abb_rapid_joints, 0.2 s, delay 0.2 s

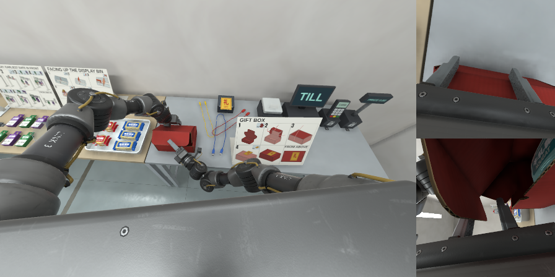R joints 32 -7 -115 46 63 -6 -40, 501 158 143, 75 65 11, 17 -3 -99, 39. L joints 76 12 -124 57 -34 -9 -48, 681 171 87, 39 -7 -92, -16 -99 0, 90. Torso joints 937. Base. Camera 118 -6 798, 52 -5 -85, -9 -100 0
T_ROB_R: MoveAbsJ [32.0,-7.0,-115.2,46.3,63.4,-5.8,-39.8], vmax, fine, tool0;
T_ROB_R: g_MoveTo 38.7;
T_ROB_L: MoveAbsJ [75.6,11.6,-123.7,56.9,-34.2,-9.3,-47.7], vmax, fine, tool0;
T_ROB_L: g_MoveTo 90.3;
Set_torso [937.3];
Set_base [0.0,0.0,0.0];

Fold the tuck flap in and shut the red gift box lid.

T_ROB_R: MoveAbsJ [35.0,-1.6,-109.3,63.1,50.9,-18.8,-33.5], vmax, fine, tool0;
T_ROB_R: g_MoveTo 37.9;
T_ROB_L: MoveAbsJ [75.6,11.6,-123.8,56.8,-34.2,-9.1,-47.9], vmax, fine, tool0;
Set_base [-0.2,0.0,0.0];
